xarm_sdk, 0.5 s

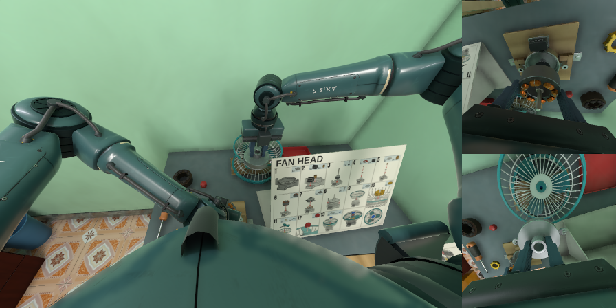R 437 -146 994, 0 0 -100, -8 -100 0, 27. L 293 -16 893, 38 -18 -91, 43 90 0, 74. Base. Head -8 48. Camera 108 -11 1370, 66 -9 -74, -14 -99 0
right.set_servo_cartesian([437.0, -145.9, 994.3, 179.8, -0.3, -4.4])
right.set_gripper_position(211)
left.set_servo_cartesian([292.9, -16.1, 892.6, 180.0, 25.0, 154.5])
left.set_gripper_position(569)
base.move(0.0, 0.0, 0.0)
head.move(-8.1, 47.9)

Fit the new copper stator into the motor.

right.set_servo_cartesian([436.6, -145.9, 995.1, 179.8, -0.3, -4.4])
right.set_gripper_position(6)
left.set_servo_cartesian([292.2, -15.5, 888.5, 180.0, 25.1, 154.5])
left.set_gripper_position(492)
base.move(-0.1, 0.0, 0.0)
